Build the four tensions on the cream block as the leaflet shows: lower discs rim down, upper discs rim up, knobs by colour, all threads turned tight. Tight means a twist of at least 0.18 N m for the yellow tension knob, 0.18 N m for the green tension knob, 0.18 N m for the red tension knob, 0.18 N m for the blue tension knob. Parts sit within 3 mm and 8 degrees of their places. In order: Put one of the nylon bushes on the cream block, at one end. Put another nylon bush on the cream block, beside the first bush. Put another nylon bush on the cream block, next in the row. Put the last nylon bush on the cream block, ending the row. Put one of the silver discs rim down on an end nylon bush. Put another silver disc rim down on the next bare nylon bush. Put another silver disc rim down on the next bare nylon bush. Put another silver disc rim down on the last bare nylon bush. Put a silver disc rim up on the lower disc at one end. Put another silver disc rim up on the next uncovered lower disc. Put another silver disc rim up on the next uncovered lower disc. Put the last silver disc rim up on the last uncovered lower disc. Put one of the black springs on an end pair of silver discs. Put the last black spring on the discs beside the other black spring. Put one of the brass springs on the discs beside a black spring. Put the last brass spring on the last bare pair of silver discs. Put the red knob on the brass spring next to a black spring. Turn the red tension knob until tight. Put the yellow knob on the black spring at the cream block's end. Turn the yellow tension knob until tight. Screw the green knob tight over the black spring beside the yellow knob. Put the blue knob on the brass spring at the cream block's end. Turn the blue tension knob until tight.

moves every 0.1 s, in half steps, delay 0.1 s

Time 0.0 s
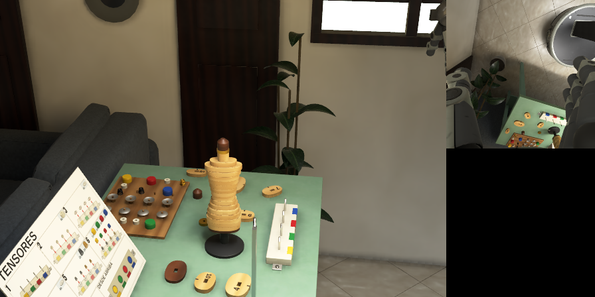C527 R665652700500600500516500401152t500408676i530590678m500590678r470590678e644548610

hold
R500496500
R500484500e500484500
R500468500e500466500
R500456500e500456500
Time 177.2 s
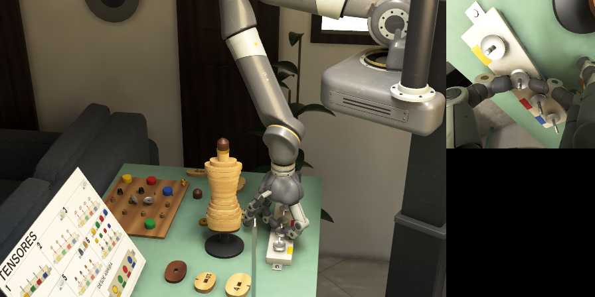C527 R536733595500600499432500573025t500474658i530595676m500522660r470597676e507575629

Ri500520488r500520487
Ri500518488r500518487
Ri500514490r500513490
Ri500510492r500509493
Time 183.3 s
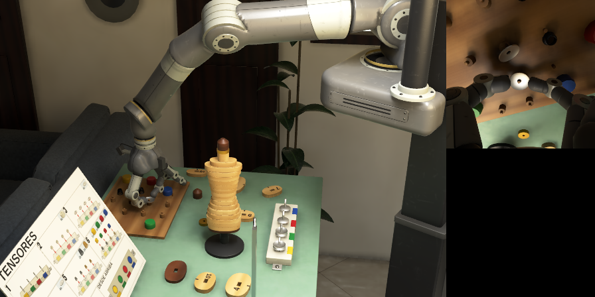C527 R445736641500600500556500583025t500473658i530625657m500521660r470622659e501597599

Rt500504499i500493506m500496499r500495504
Ri500492506r500496503
Ri500492506m500496499r500498501
Rt500503499i500492506r500499501
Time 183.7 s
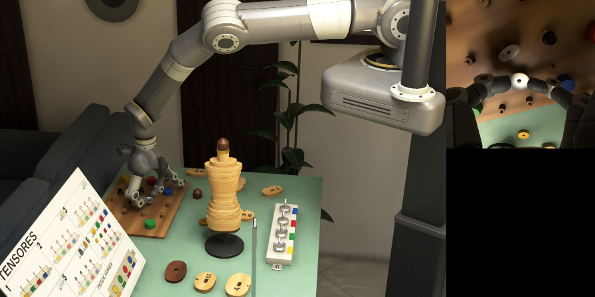C527 R445736641499600500556500583022t500474657i530617663m500520659r470614666e501597599

R500500500i500492505
R500494500i500492505r500502499
R500484500t500504499i500492505m500495498r500499500e500492489
R502474501i500492505r500498501e500480487
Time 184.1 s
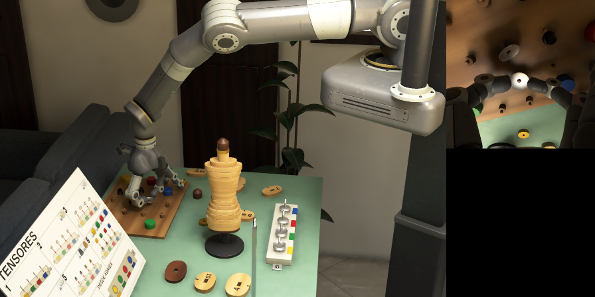C527 R445735641500600500556500583022t500474658i530608670m500520659r470611668e501596599

R509466499500502500500i500492504r500497502
R531462492500510500500r500494504
R557464484500520500500
R578472477501526498500i500496501r500496502
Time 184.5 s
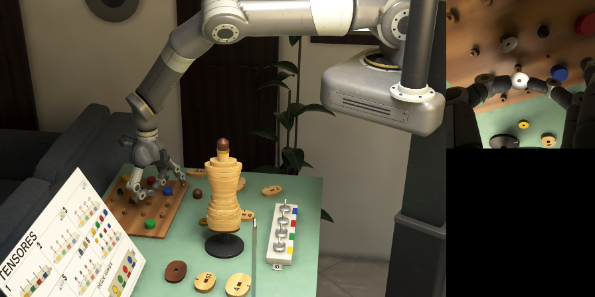C527 R448729640499600500559500581022t500475658i530598675m500520660r470608670e501588596

R592482476501530498500
R599490474498530499500
R601494475498530499500m500495498r500497501
R599494474501530498500r500496502
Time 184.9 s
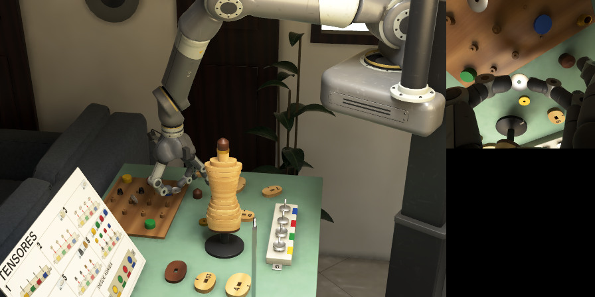C527 R467724635499600500575501566021t500475658i530594676m500520659r470604672e504574591

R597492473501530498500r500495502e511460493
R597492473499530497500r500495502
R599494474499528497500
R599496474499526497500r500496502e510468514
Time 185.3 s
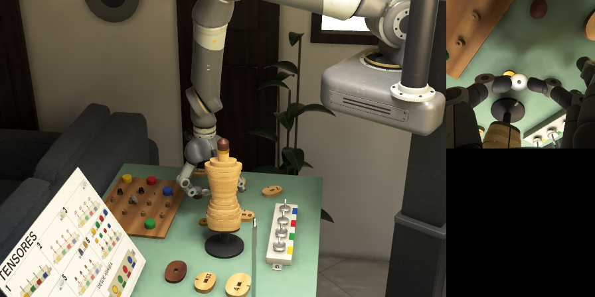C527 R489722629499600500588501547021t500475658i530594676m500520659r470598675e506563592

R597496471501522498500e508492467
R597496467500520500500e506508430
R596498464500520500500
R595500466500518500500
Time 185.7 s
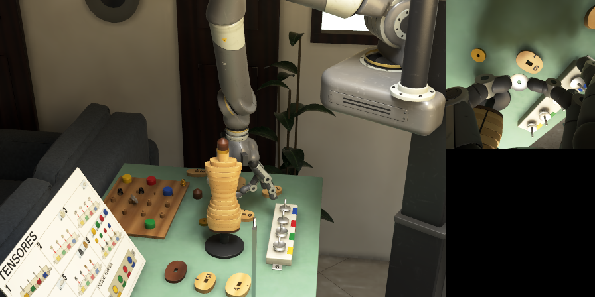C527 R511721622499600500595501530021t500475658i530594676m500520659r470595676e508560586

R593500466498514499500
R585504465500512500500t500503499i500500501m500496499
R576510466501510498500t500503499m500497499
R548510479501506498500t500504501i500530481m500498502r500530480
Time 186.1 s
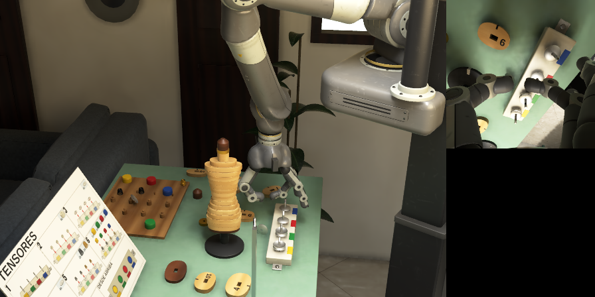C527 R531722614499600500598501518014t500478657i530594676m500515658r470594677e510566571

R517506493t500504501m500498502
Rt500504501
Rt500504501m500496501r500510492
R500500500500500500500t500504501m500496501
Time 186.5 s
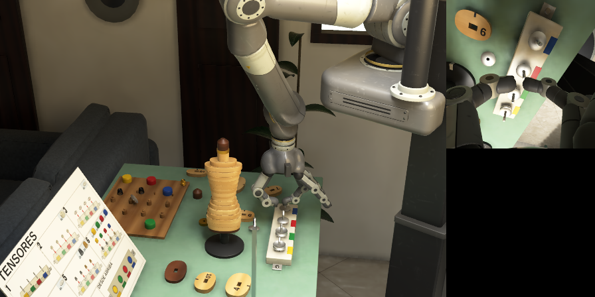C527 R537723612500600501599500516008t500482658i530622659m500513659r470621659e511570566

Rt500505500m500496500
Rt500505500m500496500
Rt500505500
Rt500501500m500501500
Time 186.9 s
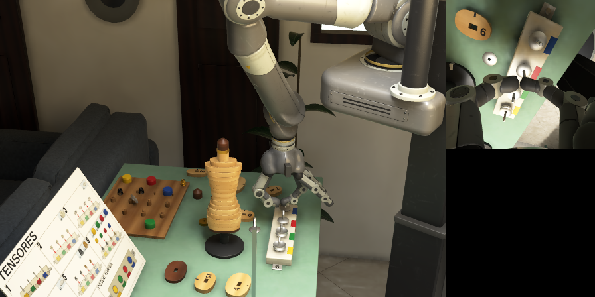C527 R537723612500600501599500516000t500486658i530624657m500509660r470625657e511570566

R499498502500494500500t500491500m500511500
R498498506498482499500t500482500m500519500
R497500508498472499500t500482501m500518500
R497500509500466500500
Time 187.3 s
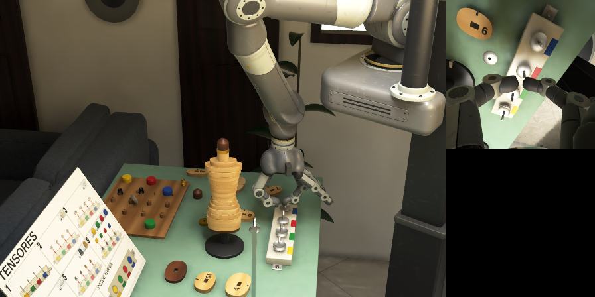C527 R537723612500600500598500522011t500482658i530624657m500516660r470625657e511570566

R495498509500464500500t500494500
R495498509500464500500
R493500508500464500500t500499499
R494500506500464500500
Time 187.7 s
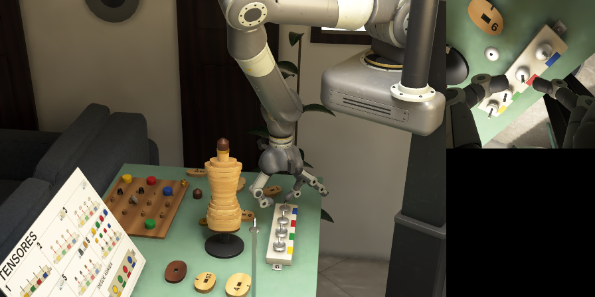C527 R536723614500600500588500547035t500470659i530624657m500528660r470625657e512573563

R492500505500464500500
R490502505500464500500
R488504504500464500500
R487504502500464500500
